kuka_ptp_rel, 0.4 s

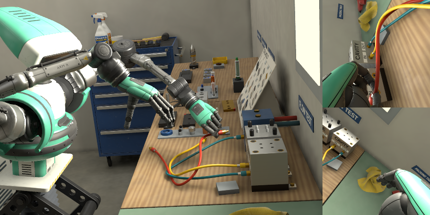R joints 9 116 27 124 101 -69 46, 437 -263 1143, 0 0 -100, 100 0 0, 96, tips 15 -12 123, 21 106 124, 4 106 125, -13 107 122, -28 104 102. L joints 122 48 -124 104 73 -27 -14, 606 136 948, 55 20 -81, -31 95 2, 0, tips 18 -36 106, 19 -55 108, 7 -45 63, -10 -43 55, -22 -42 50. Torso joints 229. Base. Camera 646 -1456 1537, -14 95 -28, 99 11 -10

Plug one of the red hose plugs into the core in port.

R: PTP_REL {A1 -0.15, A2 -0.05, A3 -0.12, A4 0.04, A5 -0.15, A6 0.14, A7 0.03}
L: PTP_REL {A1 -12.67, A2 -2.07, A3 13.97, A4 -13.88, A5 33.06, A6 -4.96, A7 -47.65}
SET_torso({t1 0.9})
